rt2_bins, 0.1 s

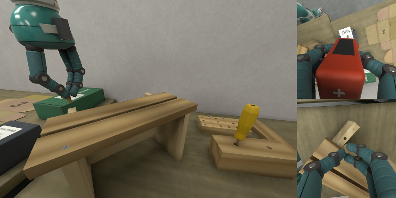R 432 186 996, 6 0 -100, 98 -21 6, 0, tips 0 -9 145, 12 8 147, -12 2 145. L 367 446 1203, -4 -4 -100, 55 84 -5, 34, tips 0 24 143, 12 -28 147, -12 -28 146. Base. Head 0 22. Camera 201 0 1069, 93 0 -38, 0 -100 0

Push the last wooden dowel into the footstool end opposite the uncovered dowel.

0 128 130 122 130 127 130 255 128 128 128 128 128 128 128 128 128 128 128 128 128 128 128 215 128 128 128 128 128 128 128 128 128 128 128 128 128 128
